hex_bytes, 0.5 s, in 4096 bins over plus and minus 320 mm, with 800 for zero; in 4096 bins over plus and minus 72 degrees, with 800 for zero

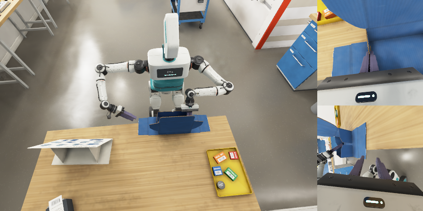R -241 1148 617, 79 59 -15, -58 81 11, 46. L 220 1132 553, 3 81 -58, -100 0 -5, 2. Base. Camera 1960, -2 84 54, 100 2 0

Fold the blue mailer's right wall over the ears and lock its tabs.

7D87D28B380A809809A4B800800800800800800FFB800800800
